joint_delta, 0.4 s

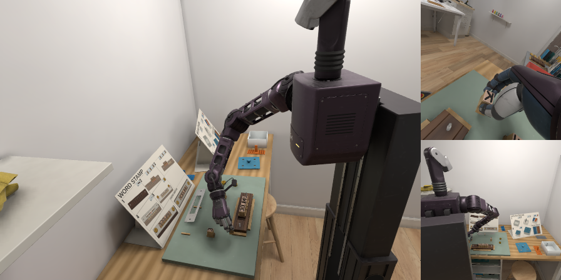R joints 50 40 -104 80 -47 35 96, 331 -77 97, -28 17 -94, 8 98 16, 19, tips 13 23 104, 21 54 105, 5 55 105, -8 33 51, -18 33 46. Torso joints 888. Base. Camera 324 617 835, 6 -89 -45, -99 -1 -11

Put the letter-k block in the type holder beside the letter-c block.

R361643563681566158567485t502518494i498490497m500491497r500501497l500501498 B500500500
